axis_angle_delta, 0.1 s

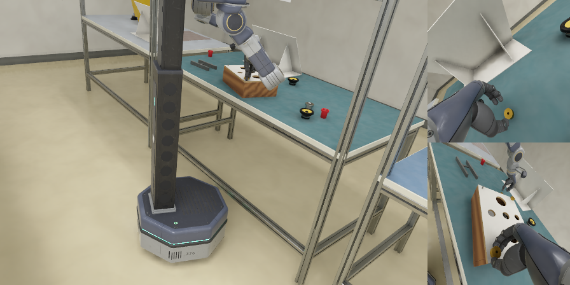R 350 156 935, -1 0 -100, 53 85 -1, 17, tips 13 29 125, 24 62 126, 6 61 125, -10 42 56, -22 41 51. L 543 595 877, 0 0 -100, -91 -42 0, 38, tips 15 -20 125, 24 -73 126, 6 -73 125, -10 -40 66, -21 -39 59. Base. Camera -398 -1528 1502, 30 83 -48, 95 -28 10

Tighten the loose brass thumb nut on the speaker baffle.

right position: -0.2 0.2 0.0; rotation: -0.01 -0.02 -1.00 26.0; gripper: 0.2; thumb: 0.5 1.9 -0.5; index: -0.2 -0.9 -0.3; middle: 0.0 -0.7 -0.3; ring: 0.0 0.0 0.0; little: 0.0 0.0 0.0
left position: 0.0 0.0 0.0; gripper: 3.8; thumb: 0.0 0.1 0.0; index: 0.0 0.0 0.0; middle: 0.0 0.0 0.0; ring: 0.0 -0.1 -0.1; little: 0.0 0.0 0.0
base: 0.0 0.0 0.0
